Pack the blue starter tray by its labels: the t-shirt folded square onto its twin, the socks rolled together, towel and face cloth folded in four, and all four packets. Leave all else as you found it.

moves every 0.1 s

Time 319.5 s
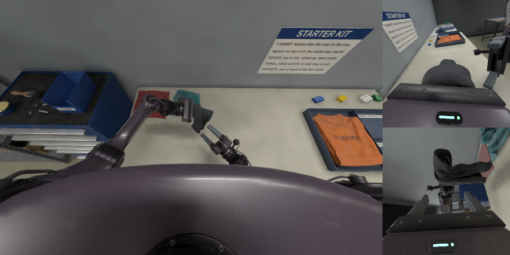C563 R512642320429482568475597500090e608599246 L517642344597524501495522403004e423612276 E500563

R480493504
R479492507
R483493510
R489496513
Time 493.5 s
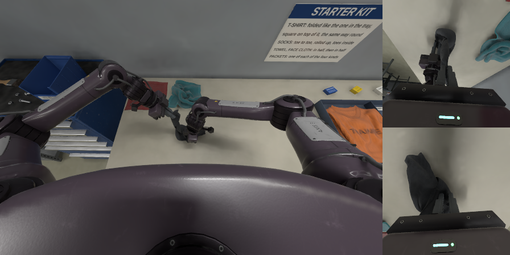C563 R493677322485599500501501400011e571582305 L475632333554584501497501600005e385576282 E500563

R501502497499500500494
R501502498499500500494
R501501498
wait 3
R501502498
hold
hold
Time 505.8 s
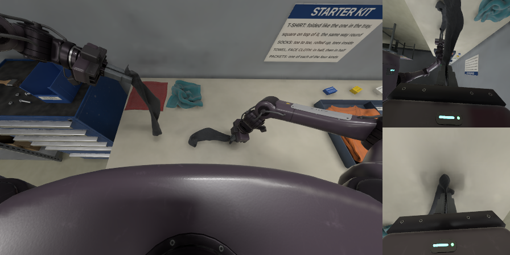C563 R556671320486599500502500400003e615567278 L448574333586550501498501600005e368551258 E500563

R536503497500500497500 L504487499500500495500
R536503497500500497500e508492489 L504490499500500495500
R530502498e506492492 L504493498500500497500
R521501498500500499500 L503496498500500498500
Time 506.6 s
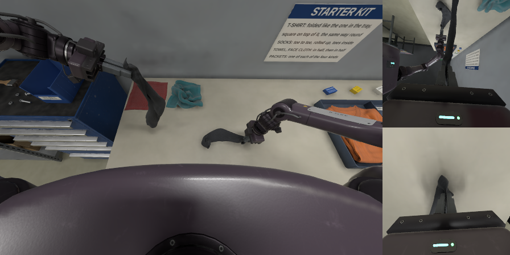C563 R573673319490600500502500400003e620563271 L450570333590544501498502600005e367551257 E500563

hold
hold
hold
R499499499
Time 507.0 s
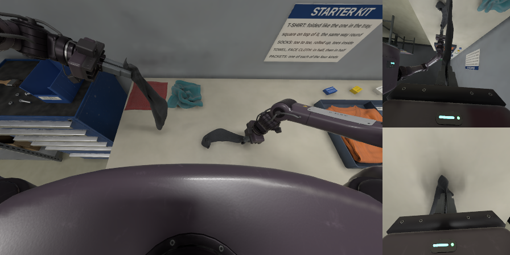C563 R573673319490600500502500400003e620563271 L450570333590544501498502600005e367551257 E500563

hold
hold
hold
hold
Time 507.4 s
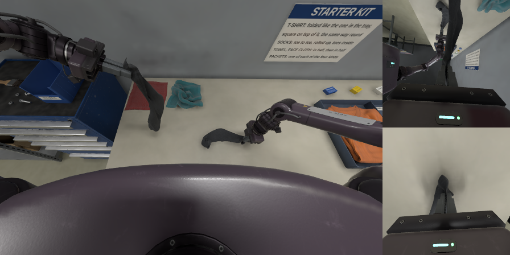C563 R573673319490600500502500400003e620563271 L450570333590544501498502600005e367551257 E500563

hold
hold
hold
hold
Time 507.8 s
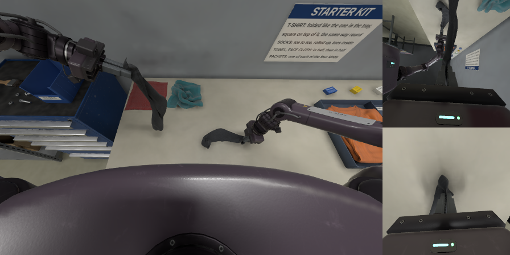C563 R573673319490600500502500400003e620563271 L450570333590544501498502600005e367551257 E500563

hold
hold
hold
hold
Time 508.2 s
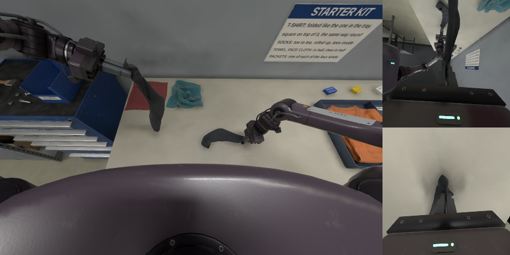C563 R573673319490600500502500400003e620563271 L450570333590544501498502600005e367551257 E500563

hold
hold
hold
hold
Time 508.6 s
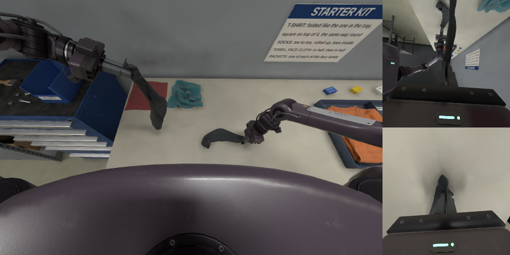C563 R573673319490600500502500400003e620563271 L450570333590544501498502600005e367551257 E500563

hold
hold
hold
hold
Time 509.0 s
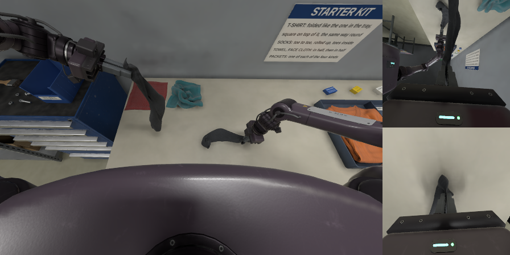C563 R573673319490600500502500400003e620563271 L450570333590544501498502600005e367551257 E500563

hold
hold
hold
hold
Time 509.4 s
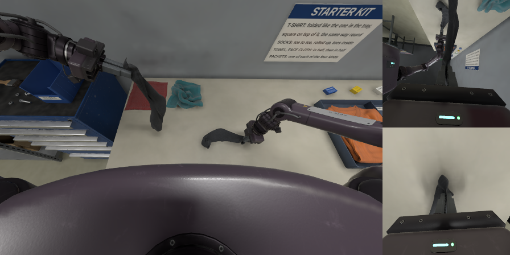C563 R573673319490600500502500400003e620563271 L450570333590544501498502600005e367551257 E500563

hold
hold
hold
hold
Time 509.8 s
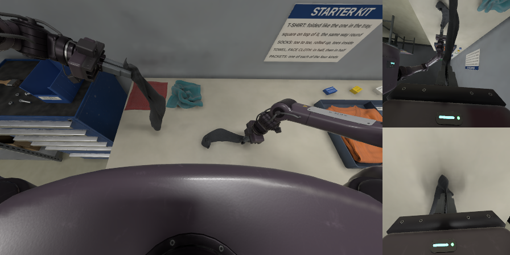C563 R573673319490600500502500400003e620563271 L450570333590544501498502600005e367551257 E500563

hold
hold
hold
hold
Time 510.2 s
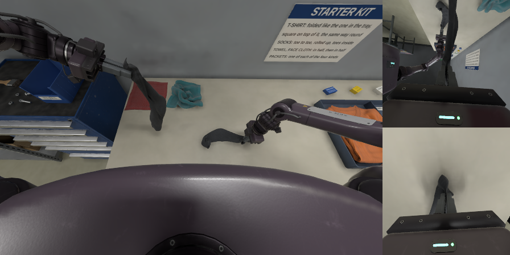C563 R573673319490600500502500400003e620563271 L450570333590544501498502600005e367551257 E500563

hold
hold
hold
hold
hold
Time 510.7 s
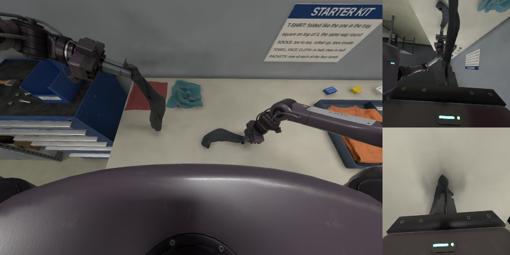C563 R573673319490600500502500400003e620563271 L450570333590544501498502600005e367551257 E500563

R494492499500500501500
R487483499500500502500
R481473499500500503500
R476466499500500503500
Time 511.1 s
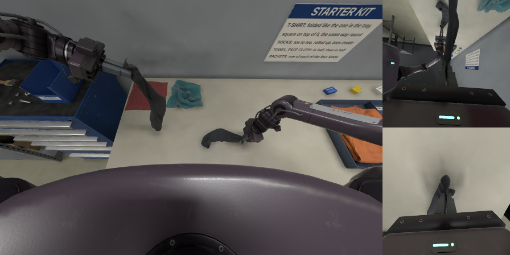C563 R568666319488599500502500400003e620561271 L450570333590544501498502600005e367551257 E500563

R474463499500500503500
R474463499500500504500
R475463499500500504500
R476463499500500504500
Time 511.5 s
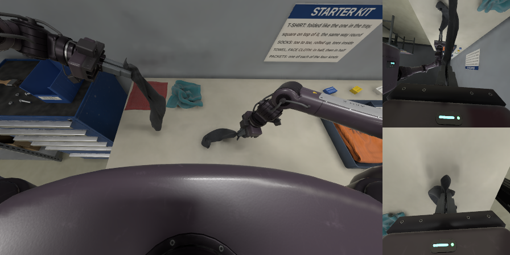C563 R557650319482598500501500400003e621558272 L450570333590544501498502600005e367551257 E500563

R477462499500500504500
R479462499499500504500
R480462498499500504500e497488509
R480461498500500503500
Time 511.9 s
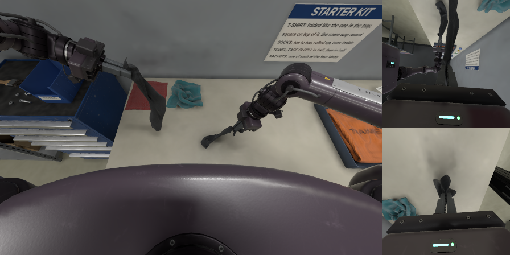C563 R547633319477597499501500400003e620554274 L450570333590544501498502600005e367551257 E500563

R481460499500500502500e495483512
R482460498500500502500e494475512 Le500500503
R483460498e493470511
R483460497500500501500e491468510
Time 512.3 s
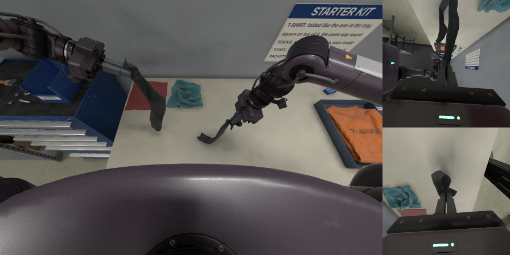C563 R540617319474597500501500400003e618544278 L450569333590544501498502600005e367551257 E500563

R483460497e492467508
R484459497499500502500e491466504
R485458496e492465500
R486458496500500502500e490467498
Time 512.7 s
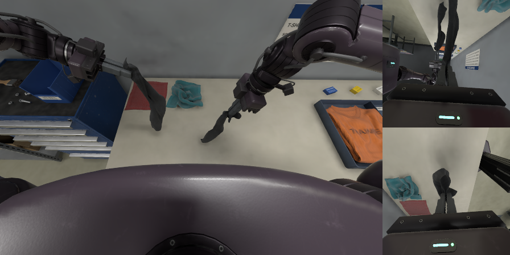C563 R532597318473596499501500400003e614529279 L450570333590544501498502600005e367551257 E500563

R487458496e490470497 L501499498
R488459496e490470495
R491467497500500501500e491477496
R494476498
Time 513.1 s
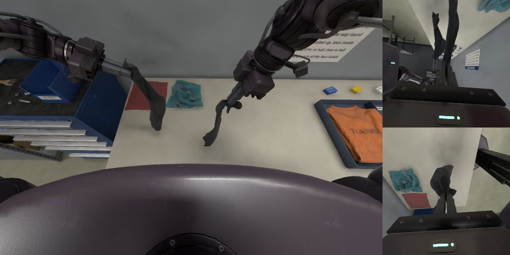C563 R527581317472596500501500400003e611517277 L450569333590544501498502600005e368551257 E500563

R497487498
hold
hold
hold
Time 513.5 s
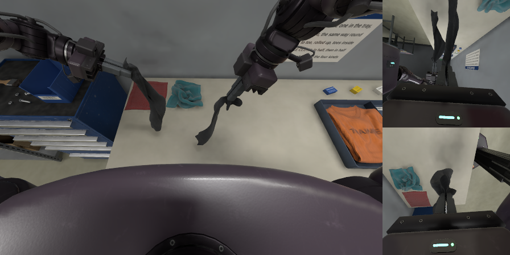C563 R525577316471596500501500400003e610515277 L450570333590544501498502600005e367551257 E500563

hold
hold
hold
R502500499
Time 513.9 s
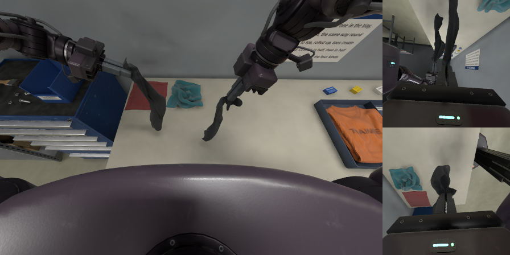C563 R525577316471596500501500400003e610515277 L450569333590544501498502600005e367551257 E500563

hold
hold
hold
hold
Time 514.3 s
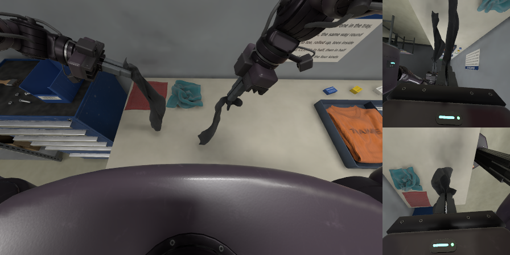C563 R526578316471596500501500400003e610515277 L450569333590544501498502600005e367551257 E500563

hold
hold
hold
hold
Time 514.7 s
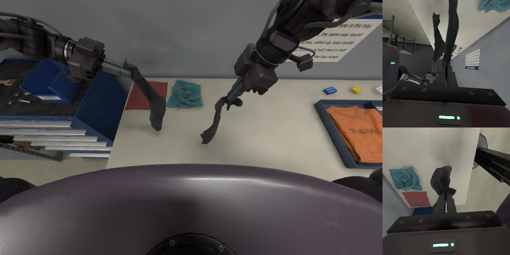C563 R526578316471596500501500400003e610515277 L450569333590544501498502600005e367551257 E500563

hold
hold
hold
hold
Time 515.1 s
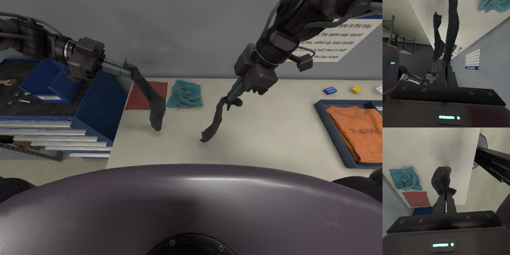C563 R526578316471596500501500400003e610515277 L450569333590544501498502600005e367551257 E500563

hold
hold
hold
hold
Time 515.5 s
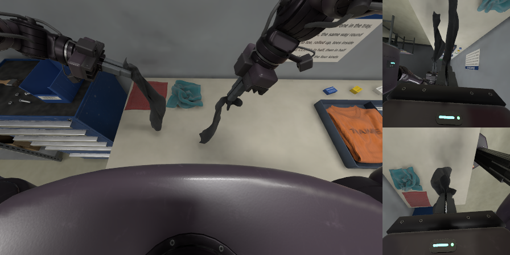C563 R526578316471596500501500400003e610515277 L450569333590544501498502600005e367551257 E500563

hold
hold
hold
hold
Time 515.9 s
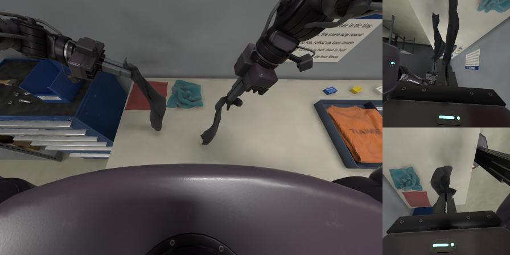C563 R526578316471596500501500400003e610515277 L450569333590544501498502600005e367551257 E500563

hold
hold
hold
hold
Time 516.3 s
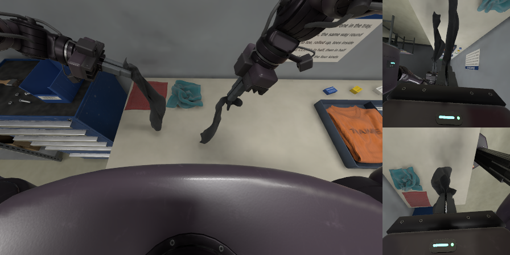C563 R526578316471596500501500400003e610515277 L450569333590544501498502600005e367551257 E500563

hold
hold
hold
hold
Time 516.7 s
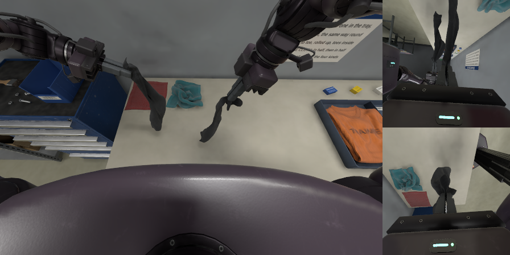C563 R526578316471596500501500400003e610515277 L450569333590544501498502600005e367551257 E500563

hold
hold
hold
hold
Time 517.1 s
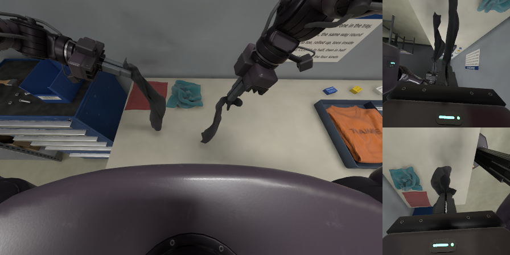C563 R526578316471596500501500400003e610515277 L450569333590544501498502600005e367551257 E500563

hold
hold
hold
hold
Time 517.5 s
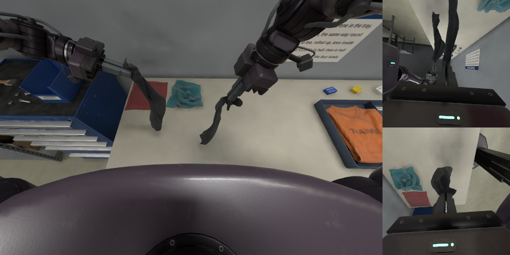C563 R526578316471596500501500400003e610515277 L450569333590544501498502600005e367551257 E500563

hold
hold
hold
hold
hold
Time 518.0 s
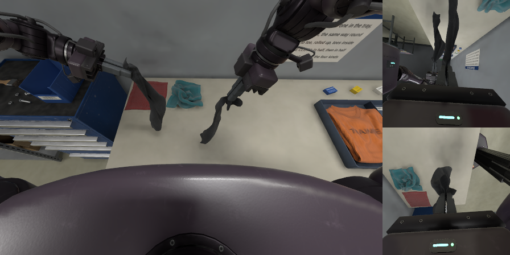C563 R526578316471596500501500400003e610515277 L450569333590544501498502600005e367551257 E500563

hold
hold
hold
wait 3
R499499502502496500500 L500499498
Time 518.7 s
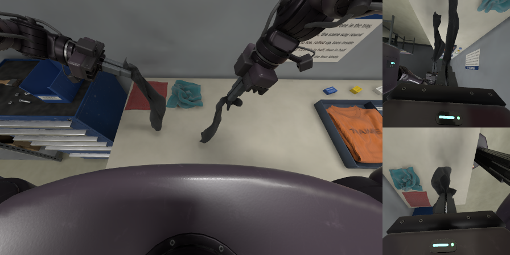C563 R526577317471596500502500400003e610515277 L450569333590544501498502600005e367551257 E500563

R496500505503492499500 L499499497
R494501509505489499500 L497499497
R492501512506487499500 L496500497
R491501513507485498500 L496500497
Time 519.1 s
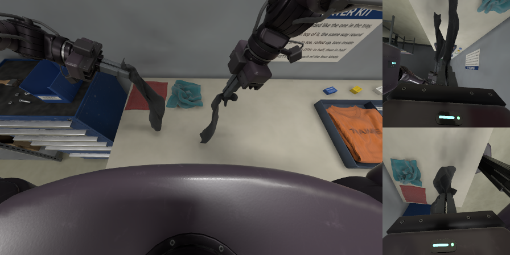C563 R523578321472596501517506402003e607514280 L449569333590544501498502600005e367551256 E500563

R491501514508485498500 L496499497
R491501513508485498500 L496499497
R491500513507485498500 L497499497
R492501513507485498500e487491507 L497499497
